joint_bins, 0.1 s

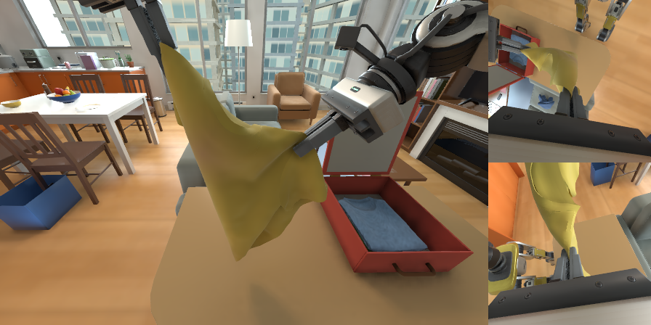R joints 146 49 -134 110 -19 54 -59, 390 -96 396, 0 71 -70, 100 -1 -1, 3. L joints 135 31 -95 81 136 -101 67, 396 97 516, 0 -26 -97, -15 95 -26, 3. Torso joints 431. Base. Head 0 34. Camera 129 0 543, 83 0 -56, 0 -100 0

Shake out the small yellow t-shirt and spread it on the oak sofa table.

130 127 131 125 124 135 134 14 130 129 125 130 129 130 141 0 128 128 128 128 128 128
